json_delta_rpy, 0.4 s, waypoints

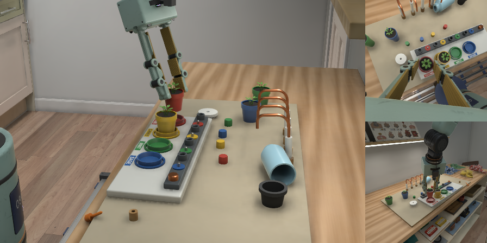R 544 36 983, 24 -29 -93, -78 -63 -1, 51. Base. Camera 348 -1257 1412, 16 91 -37, 98 -17 -1

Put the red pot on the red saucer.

{"arm": {"position": {"x": -1.2, "y": -0.1, "z": -12.2}, "rotation": {"roll": 0.0, "pitch": 0.4, "yaw": -0.2}, "grip": 0.26}, "base": {"forward": -0.1, "left": -0.1, "turn_left": 0.0}}
